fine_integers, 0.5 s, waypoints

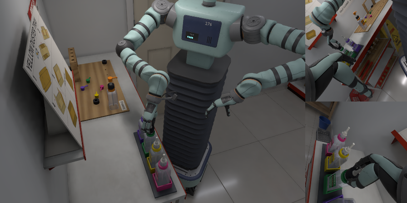R 546 -23 174, 0 1 -100, 100 -2 0, 29, tips 13 19 105, 18 61 105, 4 60 105. L 337 211 182, 0 0 -100, -50 87 0, 81, tips 13 10 103, 18 -89 104, 3 -90 105. Base. Camera 1122 280 879, -68 -35 -65, -47 89 1
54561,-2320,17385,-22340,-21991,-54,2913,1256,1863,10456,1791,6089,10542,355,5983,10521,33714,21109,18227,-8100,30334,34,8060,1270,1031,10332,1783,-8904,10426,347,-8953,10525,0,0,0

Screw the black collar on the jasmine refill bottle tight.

54579,-2338,17360,-29967,-9462,12,1431,1488,2939,10206,1709,5352,10409,352,5768,10455,33742,21155,18207,-8099,30328,40,8060,1270,1031,10332,1784,-8903,10426,347,-8953,10525,7,9,0
